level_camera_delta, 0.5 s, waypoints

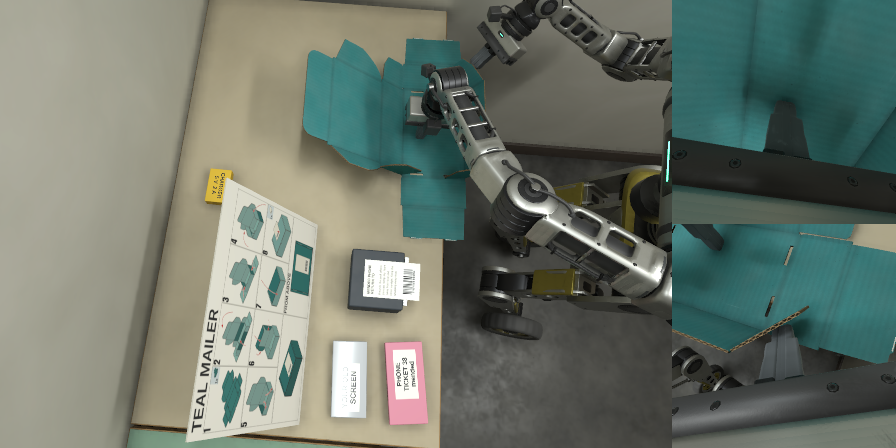R 334 967 660, -57 76 -31, -45 3 89, 0. L 214 996 505, -7 100 0, 100 7 -6, 0. Base. Camera 1011, 1 96 27, 100 -1 0

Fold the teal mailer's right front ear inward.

R477491445491490475501 L500507501500500500501 B500500500
